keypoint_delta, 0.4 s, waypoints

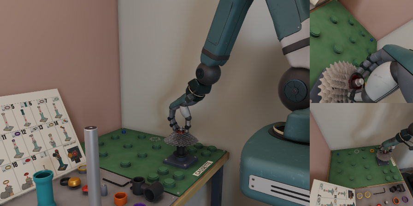R 90 276 872, 7 99 8, -68 -1 74, 36, tips 15 21 124, 21 71 125, 4 72 125. Base. Camera 405, 0 20 98, 100 1 0

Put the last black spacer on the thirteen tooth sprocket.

R500501500503500497497500503t500498500i500502500m500502500 B500500500
